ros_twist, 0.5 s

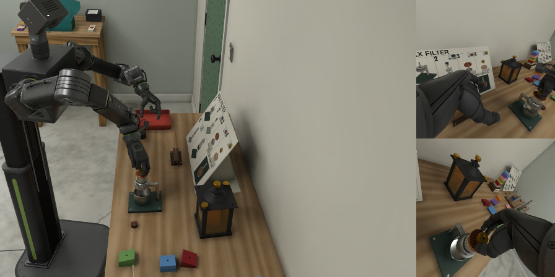R 481 -221 170, -1 1 -100, 62 -78 -1, 27, tips 12 20 104, 20 60 105, 5 58 106, -8 36 47, -18 35 43. L 461 30 253, 0 -71 -71, -100 0 0, 37, tips 12 -5 105, 13 -73 106, 6 -37 62, -8 -33 55, -18 -32 50. Base. Camera 762 -1342 1096, -3 83 -56, 99 9 7

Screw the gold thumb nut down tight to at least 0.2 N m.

right_twist: {linear: {x: -0.002, y: -0.003, z: -0.003}, angular: {x: 0.02, y: 0.02, z: 1.97}}
right_gripper: {position: 0.028}
right_thumb: {thumb_x: 0.000, thumb_y: 0.000, thumb_z: 0.000}
right_index: {index_x: 0.000, index_y: 0.000, index_z: 0.000}
right_middle: {middle_x: 0.000, middle_y: 0.003, middle_z: 0.000}
right_ring: {ring_x: 0.000, ring_y: -0.001, ring_z: 0.006}
right_little: {little_x: 0.001, little_y: -0.004, little_z: 0.012}
left_twist: {linear: {x: -0.001, y: -0.002, z: 0.000}, angular: {x: 0.00, y: 0.00, z: 0.00}}
left_gripper: {position: 0.037}
left_thumb: {thumb_x: 0.000, thumb_y: 0.000, thumb_z: 0.000}
left_index: {index_x: 0.000, index_y: 0.000, index_z: 0.000}
left_middle: {middle_x: 0.000, middle_y: 0.000, middle_z: 0.000}
left_ring: {ring_x: 0.000, ring_y: 0.000, ring_z: 0.000}
left_little: {little_x: 0.000, little_y: 0.000, little_z: 0.000}
cmd_vel: {linear: {x: 0.000, y: 0.000}, angular: {z: 0.000}}
